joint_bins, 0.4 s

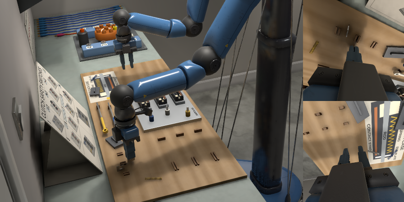R joints 3 9 103 0 -112 -91, 478 -239 94, 0 0 -100, 100 -4 0, 27. L joints 14 31 61 0 -92 -3, 601 345 45, 0 0 -100, 19 -98 0, 1. Torso joints 782. Base. Camera 754 1454 890, -19 -84 -50, -96 26 -8

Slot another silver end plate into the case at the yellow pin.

128 128 128 128 128 128 73 127 126 157 128 101 129 1 128 128 128 128
